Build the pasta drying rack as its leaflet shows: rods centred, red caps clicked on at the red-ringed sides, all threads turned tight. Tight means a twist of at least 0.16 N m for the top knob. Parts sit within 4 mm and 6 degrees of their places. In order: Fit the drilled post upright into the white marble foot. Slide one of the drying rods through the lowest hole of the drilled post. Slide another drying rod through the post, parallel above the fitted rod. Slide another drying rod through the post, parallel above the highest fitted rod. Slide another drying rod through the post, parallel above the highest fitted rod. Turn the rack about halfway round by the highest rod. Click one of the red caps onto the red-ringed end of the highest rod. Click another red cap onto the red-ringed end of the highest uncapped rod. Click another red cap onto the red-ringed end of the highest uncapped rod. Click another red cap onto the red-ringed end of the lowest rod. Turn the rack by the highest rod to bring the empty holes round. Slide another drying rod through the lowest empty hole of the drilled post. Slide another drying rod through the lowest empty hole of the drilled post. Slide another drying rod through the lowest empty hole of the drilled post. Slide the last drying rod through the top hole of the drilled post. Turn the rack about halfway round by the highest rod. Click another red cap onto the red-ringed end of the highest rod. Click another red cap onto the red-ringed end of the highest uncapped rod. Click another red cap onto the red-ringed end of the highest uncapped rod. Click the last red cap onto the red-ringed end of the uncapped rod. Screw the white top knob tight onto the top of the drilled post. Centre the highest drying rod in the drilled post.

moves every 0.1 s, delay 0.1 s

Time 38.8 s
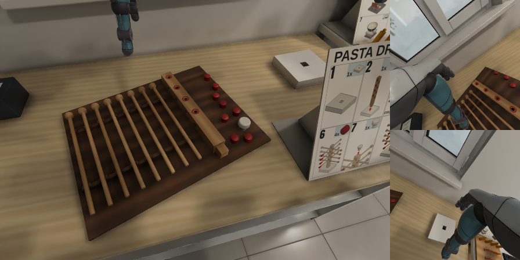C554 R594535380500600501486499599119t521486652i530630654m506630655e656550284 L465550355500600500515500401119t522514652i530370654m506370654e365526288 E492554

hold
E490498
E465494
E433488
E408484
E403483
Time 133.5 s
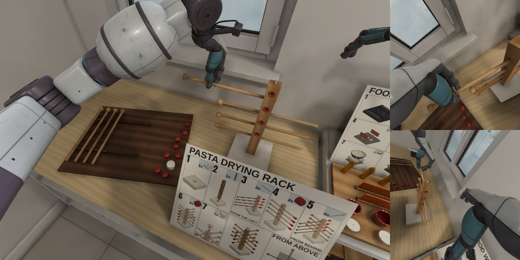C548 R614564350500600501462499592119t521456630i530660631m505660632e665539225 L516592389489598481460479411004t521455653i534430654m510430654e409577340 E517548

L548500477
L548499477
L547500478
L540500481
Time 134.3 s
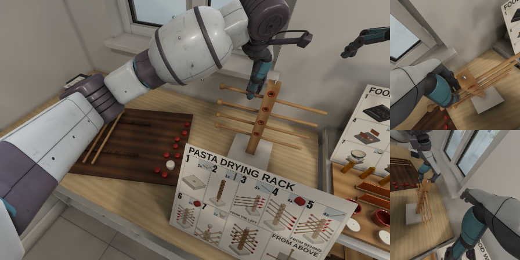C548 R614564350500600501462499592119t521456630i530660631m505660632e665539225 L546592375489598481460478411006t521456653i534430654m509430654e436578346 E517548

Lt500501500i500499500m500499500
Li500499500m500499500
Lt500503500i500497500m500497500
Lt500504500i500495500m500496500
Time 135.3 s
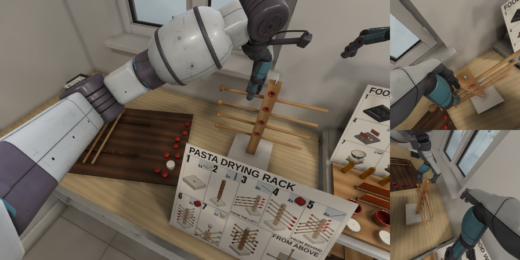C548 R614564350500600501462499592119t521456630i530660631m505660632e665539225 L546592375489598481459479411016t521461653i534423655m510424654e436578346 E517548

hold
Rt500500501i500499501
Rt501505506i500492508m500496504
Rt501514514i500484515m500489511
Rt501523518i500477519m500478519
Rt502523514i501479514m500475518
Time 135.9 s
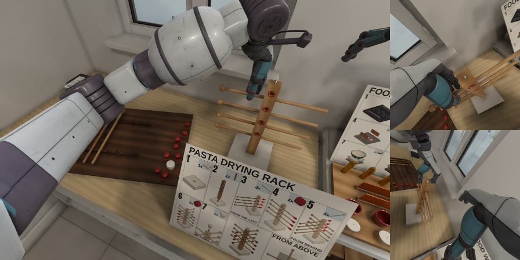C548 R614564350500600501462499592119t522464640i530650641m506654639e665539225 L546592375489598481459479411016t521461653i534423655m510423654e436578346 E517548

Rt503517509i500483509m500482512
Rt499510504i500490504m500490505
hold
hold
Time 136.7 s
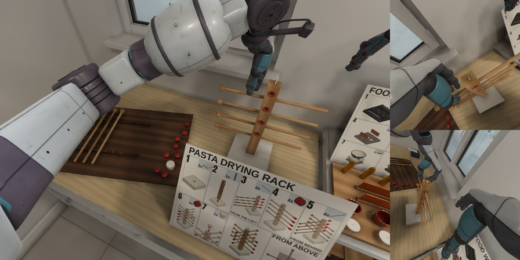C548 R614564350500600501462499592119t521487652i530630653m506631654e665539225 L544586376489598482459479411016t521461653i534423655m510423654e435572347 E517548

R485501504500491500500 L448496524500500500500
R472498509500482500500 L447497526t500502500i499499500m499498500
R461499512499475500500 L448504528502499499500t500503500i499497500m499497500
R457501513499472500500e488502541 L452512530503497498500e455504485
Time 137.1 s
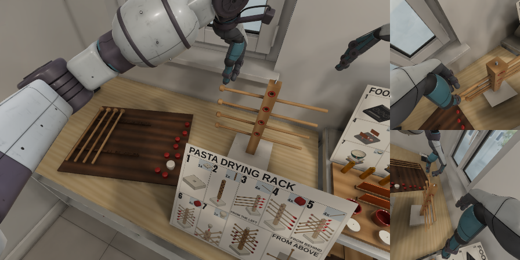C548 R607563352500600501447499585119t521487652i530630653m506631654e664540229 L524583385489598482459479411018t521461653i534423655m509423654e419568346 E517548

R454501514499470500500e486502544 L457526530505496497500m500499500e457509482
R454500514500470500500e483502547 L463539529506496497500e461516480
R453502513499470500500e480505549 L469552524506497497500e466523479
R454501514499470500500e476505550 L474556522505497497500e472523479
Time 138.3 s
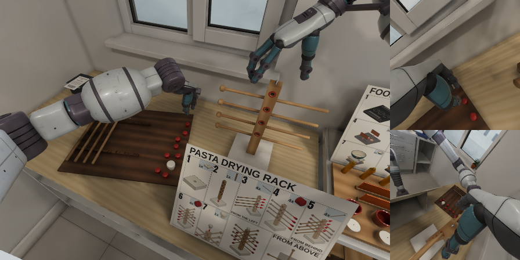C548 R560573366500600500400500493119t521487652i530630653m506631654e639546280 L493643410499600498469497405022t521463653i533420655m509421654e388590324 E517548

R501538499 L497536503502499500500
R501537499 L499524501
R500534500 L500513500
R500528500
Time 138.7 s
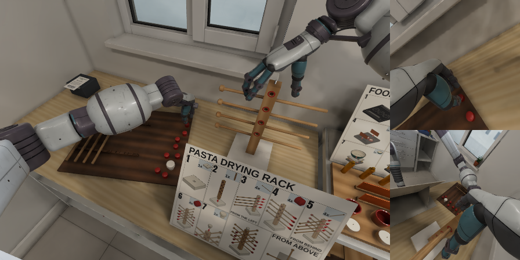C548 R560588366500600500400500494119t521487652i530630653m506631654e639554278 L491656411499600500469499405022t521463653i533420655m509421654e388596321 E517548

R500516500
L500500500
hold
hold
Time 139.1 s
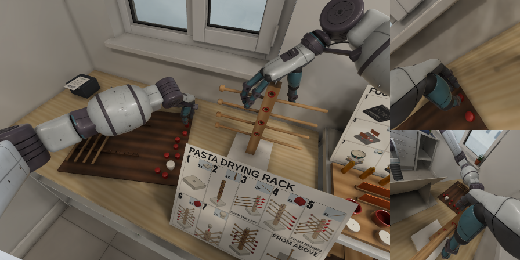C548 R560594366500600500400500494119t521487652i530630653m506631654e639558277 L491656411499600500469500405022t521463653i533420655m509421654e388597321 E517548

hold
R499500500500507500500 L499509499e498500499
R498500500500515500500e510496489 L498518497e498503497
R498500499501523500500 L497521497
R498498499501527500500 L499516498t500498500i500502500m500501500
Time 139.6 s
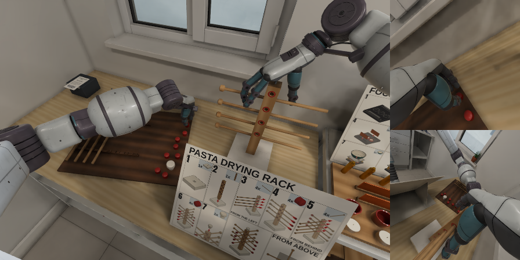C548 R559594366500600499400500503119t521487652i530630653m506631654e640557275 L491660411499600500469500405022t521463653i533420655m509421654e388597320 E517548

R498499499501529500500 L500508500t500494500i500505500m500504500
R498500500501530501500e514493481 L500503500
R497500501501532501500t509500501 Lt500495500i500505500m500504500
R498499502501534501500t515501502m495498501 Lt501500500i501500500m500505500
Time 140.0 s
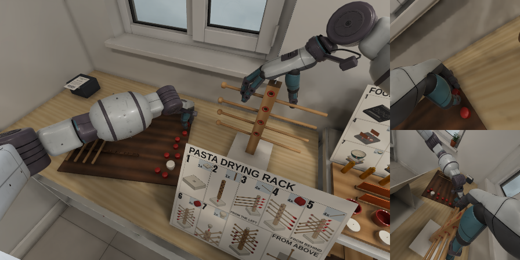C548 R558593366500600500408500538119t509485650i530630653m512632654e646555269 L490664410499600500469500405016t521460653i533424655m509424654e388598320 E517548

R498499502501535500500t519501503m494498501 Lt501497499i500502499m500501500
R499499502501536500500t520502503m493497501 Lt501493498i500503499m500501499
R499500502501537500500t523502503m491497501e506491493 Lt501490497i499505498m500501498
R499500502501537500500t523503502m490497500 Li499504499
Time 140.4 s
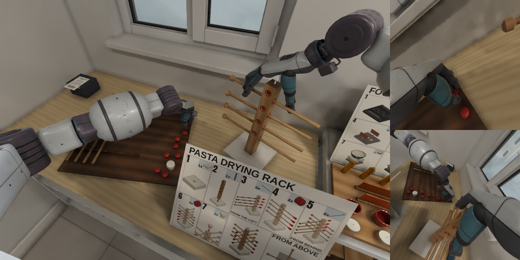C548 R558593367500600500429500571119t511485650i530630653m513632654e649552264 L490664411499600500469500405014t521460653i534424655m509425655e388599319 E517548

R499500502501537500500t521503502m490497500 L500500500i499505499m500503499
R499500502501537500500t521505502m489497500
R500500503501537500500t519505502m489497500
R500499503501537500500t517505501m489496500e489497516
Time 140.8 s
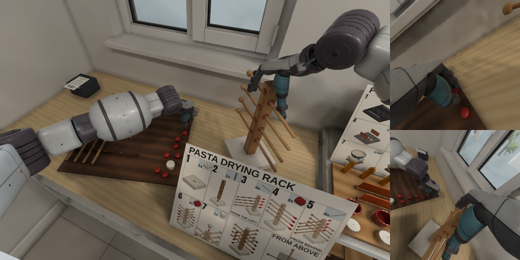C548 R557593367500600500465500594119t521485651i530630653m510631654e649550264 L490664410499600500469500405013t521458653i534424655m509424654e388598319 E517548

R500499503500537499500t514504501m489497500
R499499503500537499500 Lm500504498
R500499503500537499500t513503501 Lt501492498i499506498
R500499502500537499500t513503501e480498528
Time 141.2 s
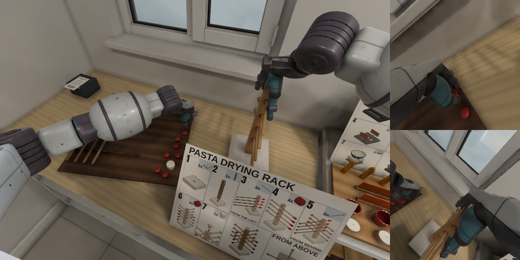C548 R557594368499600500506500600119t525486652i530630653m504630654e645551270 L490664411499600500469500405013t521458653i534424655m509425654e388599319 E517548

R500499502500537499500t511504501 Lt501491498
R500499502500537499500t511504501m494497500
R501499502500537499500t511504501m495497500e473500530
R501499502500537499500t511504501e473490530 Lt501490497
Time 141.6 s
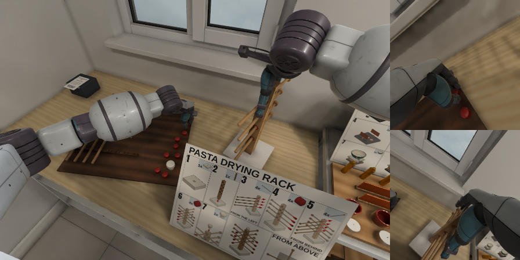C548 R557593369499600501547500588119t523486652i530630653m504630654e639551279 L490664410499600500469500405013t521458653i534425655m509425654e388598319 E517548

R501499502499536499500e473473530
R501499501499536499500m495498501e473461529
R503499501499537499500m495497501e471455528 Lt501490497i499506498
R503499502499537499500e470457526
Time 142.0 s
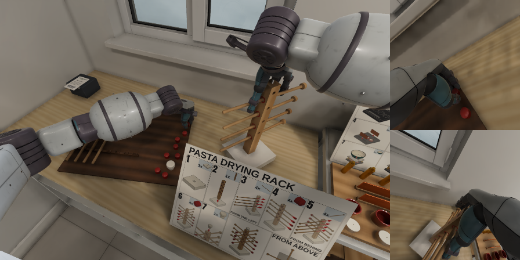C548 R557594370499600501579500562119t521486652i530630653m505631654e631543288 L490664411499600500469500405012t521458653i534425655m509425654e388599319 E517548

R503499502499537499500e471462523
R503499501499535499500e472468520
R502499500499529499500e476475516
R502499500499522500500t514504501m493496500e480480512
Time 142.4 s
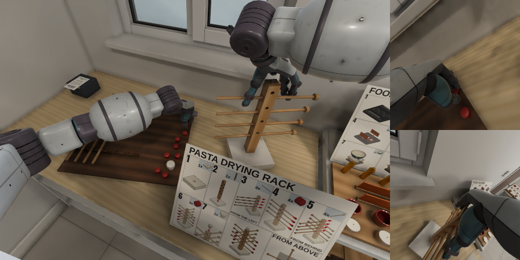C548 R558594370500600501597500525119t520486651i530630653m507631655e622527295 L490664410499600500469500405012t521458653i534425655m509425654e389599319 E517548

R501499500500515500500t513505501
Rt512505501
Rt511505501m494496500
R500498500499506500500t510506501
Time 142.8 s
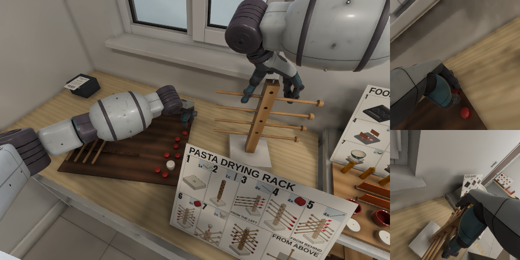C548 R559594370500600501599500510119t522487651i530630653m506630655e618522297 L490664410499600500469500405012t521458653i534425655m509425654e388599319 E517548

Rt509504501
Rt508503500
Rt506502500
Rm497497500
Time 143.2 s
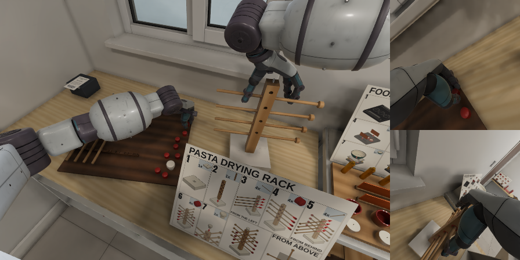C548 R559594370500600500600500509119t524489652i530630653m504630654e618522298 L490664410499600500469500405012t521458653i534425655m509425654e388599319 E517548

hold
Rt504502500m498497500
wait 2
Rt502502500m499498500
R500499500m499498501
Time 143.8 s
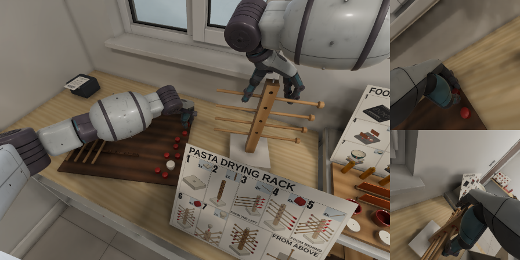C548 R559594370500600500600500508119t523490651i530630653m504630654e617522298 L490664410499600500469500405012t521458653i534425655m509425654e388598319 E517548

Rm499498501
Rt504501501m499498501
Rt501502501
Rt504502501m499498500
Rt501502501m499498500
Rt504502501
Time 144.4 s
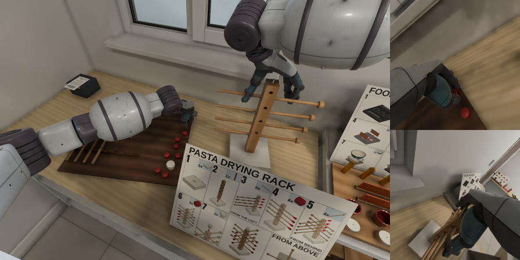C548 R559593371500600500600500507119t521489651i530630653m505630655e617522298 L490664410499600500469500405012t521458653i534425655m509425654e388599319 E517548

Rt501502500m499498500
Rt504502500
Rt501502500
Rt502502501m500499500 Lt502490497
Rt505502501
Rt504502501
Rt502502501
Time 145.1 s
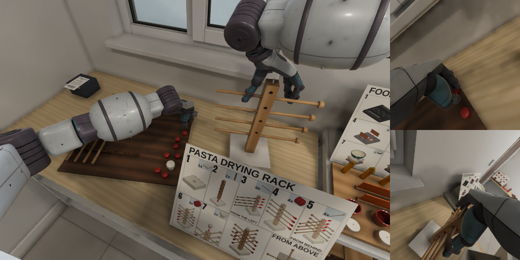C548 R559593371500600500600500506119t521489651i530630653m506630655e617522298 L490664410499600500469500405012t521458653i534425655m509425654e388599319 E517548

Rt504502501
hold
Rt502502500m498499500
Rt505501500
hold
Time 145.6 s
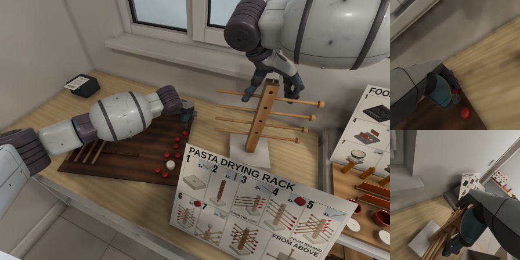C548 R559593371500600500600500506119t521490651i530630653m506630654e617522298 L490664410499600500469500405012t521458653i534425655m509425654e388599319 E517548

Rt504501500
Rt501502501
Rt504502501
Rt503502501
Rt502502500
Rt505501500
Rt504501500
Rt502501500
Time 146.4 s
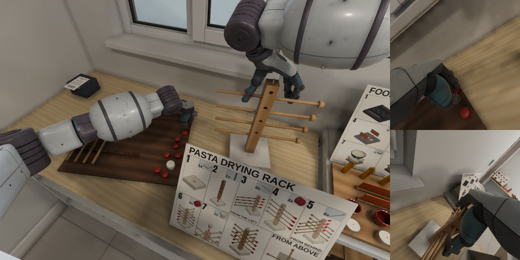C548 R559593371500600500600500506119t522490651i530630653m506630654e617522298 L490664410499600500469500405012t521458653i534425655m509425654e388599319 E517548

Rt504501501
Rt503502501
Rt499502500
Rt504502500
Rt504501500
Rt505501501
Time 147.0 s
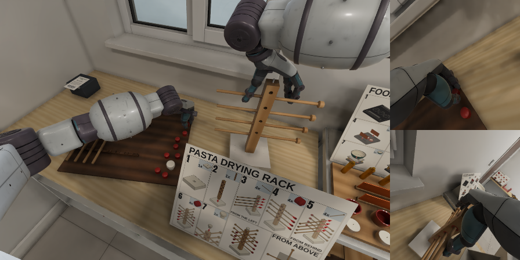C548 R559593371500600500600500506119t521490651i530630653m506630654e617522298 L490664410499600500469500405012t521458653i534425655m509425654e388599319 E517548

hold
Rt503501500
Rt499502500
Rt504501500
Rt503501501
Rt503501500
Rt499502500
Rt505501500
Rt505501500
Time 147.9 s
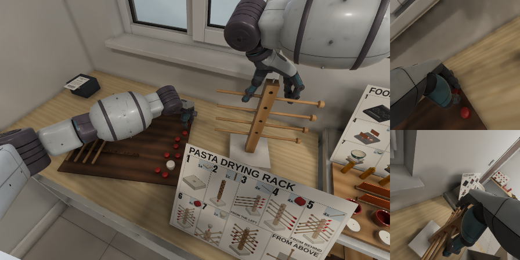C548 R559593371500600500600500506119t521490651i530630653m506630654e617522298 L490664410499600500469500405012t521458653i534425655m509425654e388599319 E517548

Rt500501501
Rt505501501
Rt503501501
Rt505501500
Rt504501500
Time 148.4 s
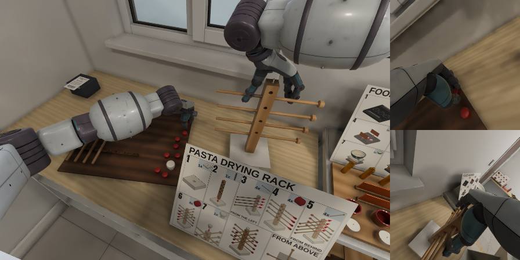C548 R559593371500600500600500506119t521490652i530630653m506630654e617522298 L490664410499600500469500405012t521458653i534425655m509425654e388599319 E517548

Rt502501500
Rt504501500
Lt503490498i498507498
R500499500500498500500t504501501e501493498
R500498500500492500500t503501501e502487496
R500488500500489500500t501501501
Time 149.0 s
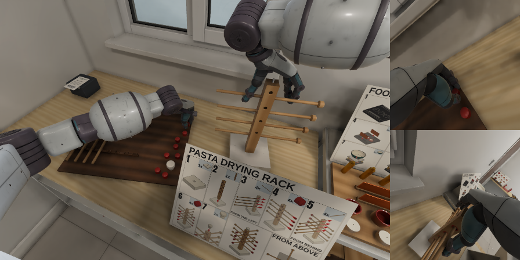C548 R559593371500600500600500508119t522490651i530630653m506630654e617521298 L490664410499600500469500405012t522458653i534425655m509425654e388599319 E517548

R500468500500492500500t503500500e503476492
R500448500t501497500m501501500 L500493500
R500439500t501495500 L500479500499500499500
R504447499503500503500 L500462498497498496500
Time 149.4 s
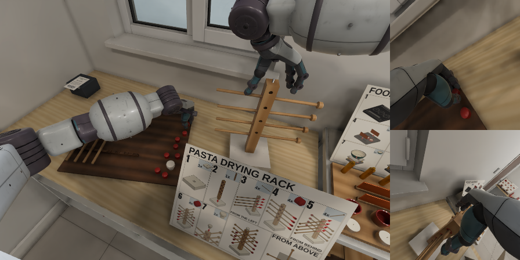C548 R559582371500600500598500519119t525490652i530630653m505629655e618512295 L490663410499600500469500405013t522458653i533425655m509425654e388598319 E517548

R512462497510499509500e527488473 L501447493493495490500e487482503
R521480495516498515500t496500500e546503459 L502439488488492485500t501490497m500503499e484480501
R528493493520498520500t496500500e557517449 L503436485485489481500e483482499
R529501493522498522500 L504438483483488478500e483486496
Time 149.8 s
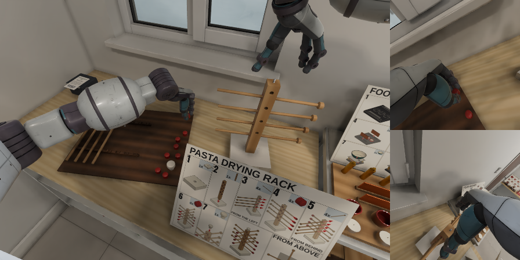C548 R562566370490599512598508521119t525486652i530630653m505630655e628507285 L491645408512599492475495403013t522458653i533425655m509425654e384592320 E517548

R528506493523498522500 L503444482482488477500e484490494
R526506494523498522500 L503448483482488477500e485493492
R526506495523498522500 L502453483482488477500e485496490
R527508495523498522500 L504458482482488476500e485499488
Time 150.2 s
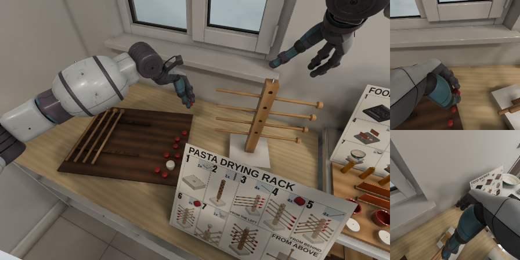C548 R572566369462584540592528529119t521486652i530630653m506630655e649519262 L494621400543587475488479403012t522458653i533425655m509425654e377588318 E517548

R527509495523498522500 L504464482481488476500e485501486
R524511495522498521500 L504468482482488477500
R520516496518498517500 L504473481482488477500
R513522496513499513500 L504479481482488477500
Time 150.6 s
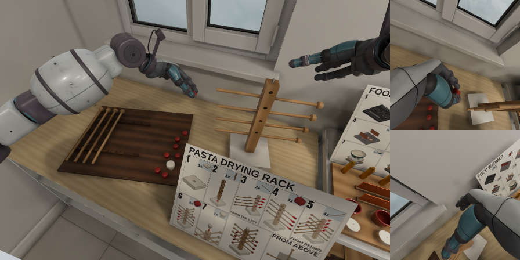C548 R581567369441554560581542542119t521486652i530630653m506630655e662534237 L497604393572561467494459409012t522458653i533425655m509425654e371588313 E517548

R507526498508499508500 L504483481482488476500
R502528500 L505488481482488476500
R500529500e499510500 L505492481482488477500
R500528500e500508500 L509495482484489479500t500490497
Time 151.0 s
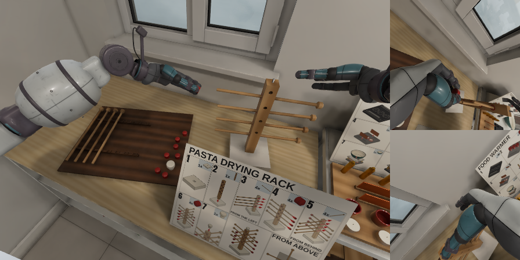C548 R584576368434538565574545549119t521486652i530630653m506630655e665543227 L500595385591528470492440420012t522458653i533425655m509425654e365592304 E517548

R500527500e499508502 L515497484488492484500
R501528500 L520499487492495489500
R500527500 L521499492
R498522501 L516501496
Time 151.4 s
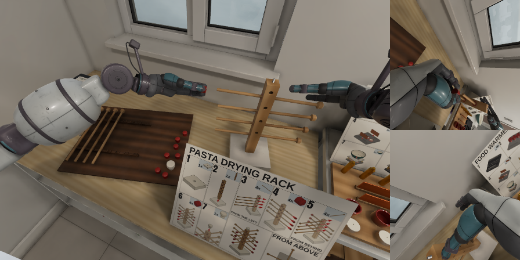C548 R584587368434538565574545549119t521486652i530630653m506630655e665546227 L506592379598501479486430430012t521458653i533425655m509425654e364598297 E517548

R493513501
R490504502
R488500502 L499500500
R491499502
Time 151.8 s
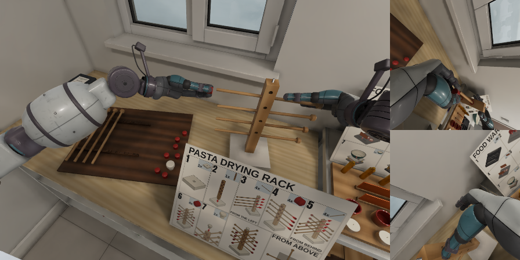C548 R582593368434538565574546549119t521486652i530630653m506630655e663550229 L509592378598500480486429431012t521458653i533425655m509425654e366600298 E517548

R495500501
hold
hold
hold
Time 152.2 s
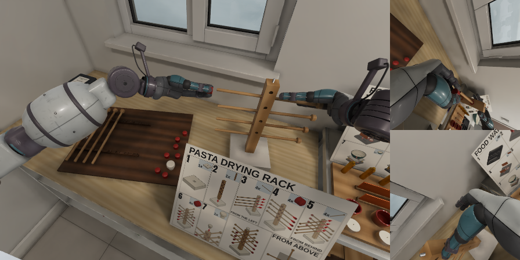C548 R580593369434538565575545549119t521486652i530630653m506630655e663550231 L510592378598500480486429431012t521458653i533425655m509425654e366600298 E517548

R500499499 L506500503500499499500
R500497499 L512500505
R500497499 L514501503500500498500
R501497499 L511501499500499498500
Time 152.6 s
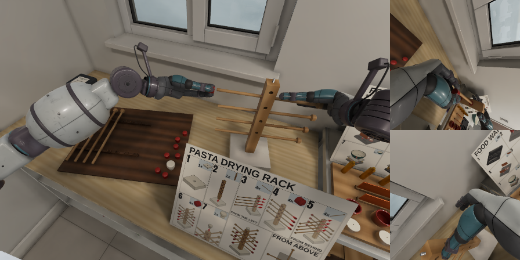C548 R580592368434538565575545549119t521486652i530630653m506630655e663550230 L512592379598499481486429431012t521458653i533425655m509425654e368601299 E517548

R500498499500501501500 L506504496499498498500
L505504494499497497500e499503496
Le499502497
L503502497
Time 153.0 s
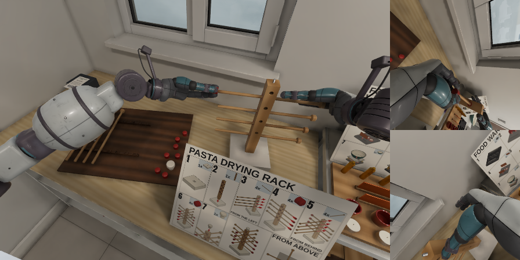C548 R580591368435538565575546548119t521486652i530630653m506631654e663550230 L514593378598496483485429431012t520458653i533426655m509425654e369603299 E517548

Rm500498500
hold
Rm500498501
L499501499
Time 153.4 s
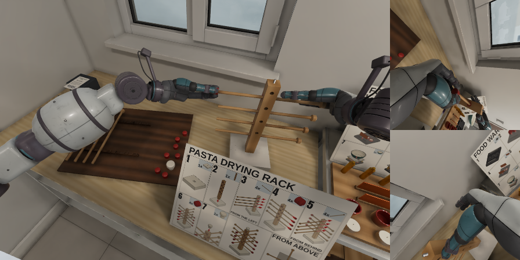C548 R580591368435538565575546548119t521486652i530630653m506631654e663550230 L515593378598495483485429431012t520458653i533426655m509425654e369603298 E517548

L493501501
Rm500498501 L489501502
L488501503
L491500502t503490497
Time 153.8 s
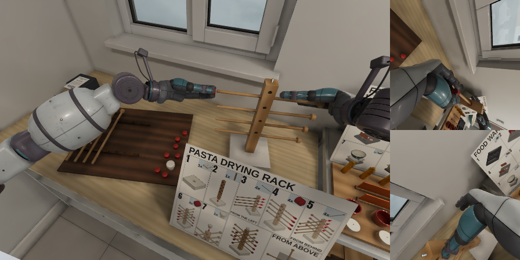C548 R580591368434538565575546548119t521486652i530630653m506630655e663550230 L512594378598495483485429431012t520458653i533426655m509425654e367602297 E517548

Rm500501499
L499500500
hold
hold
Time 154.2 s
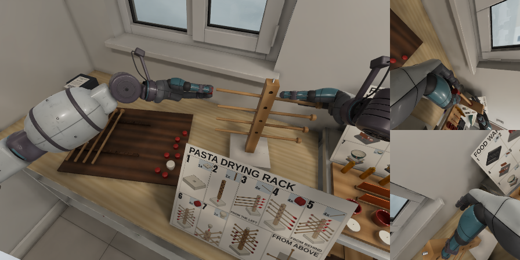C548 R580591368434538565575546548119t521486652i530630653m506630654e663550230 L510594378598495483485429431012t521458653i533425655m509425654e366601297 E517548

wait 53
L505497502500501501500
R500500500500499500500 L511495503500502502500
L513496501
L510501498500500500500
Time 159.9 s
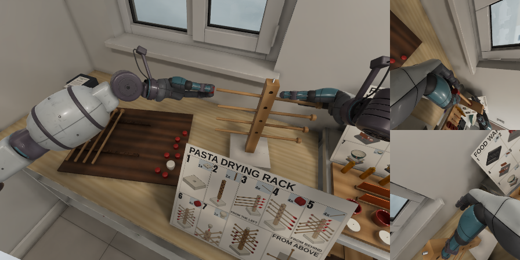C548 R580591368434538565574546548119t521486652i530630653m506630654e663550230 L512593379598496482485429431012t521458653i533425655m509425654e368602299 E517548

L506503495500498498500
L503503494500497497500
hold
hold
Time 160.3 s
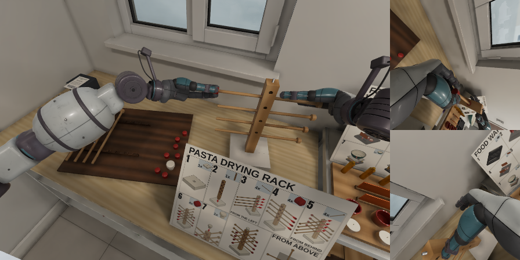C548 R580591368434538565574546549119t521486652i530630653m506630654e663550230 L515593378598495484485429431012t521458653i533425655m509425654e369603298 E517548

L501500500
L501501500
hold
hold
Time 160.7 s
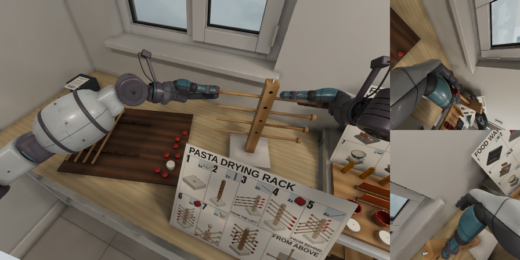C548 R580591368434538565574546549119t521486652i530630653m506630654e663550230 L515594377599494484485429431012t521458653i533425655m509425654e369604298 E517548

hold
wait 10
Lt504490498
hold
hold
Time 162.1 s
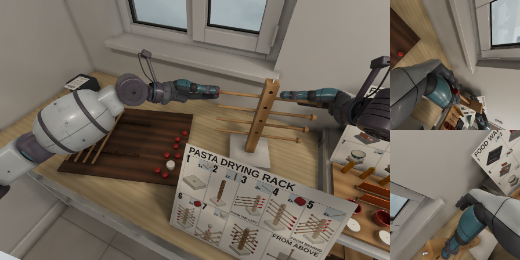C548 R580591368434538565574546549119t521486652i530630653m506630654e663550230 L515594377599494484485429431012t521458653i533425655m509425654e369604298 E517548

hold
hold
hold
Lt501490497
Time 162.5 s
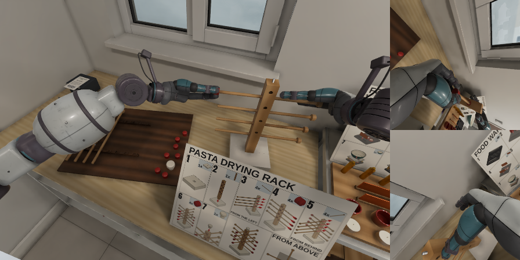C548 R580591368434538565574546549119t521486652i530630653m506630654e663550230 L515594377599494484485429431012t522459653i533425655m509426654e369604298 E517548

hold
hold
hold
hold
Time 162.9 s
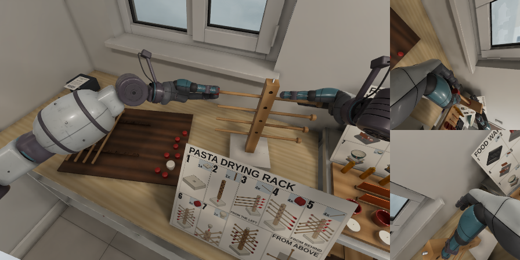C548 R580591368434538565574546549119t521486652i530630653m506630654e663550230 L515594377599494484485429431012t521458653i533425655m509425654e369604298 E517548

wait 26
Lt500490497i499507498m499502500
hold
hold
Lt501493498i499505498m500502499
Lt501498500i500501500m500501500
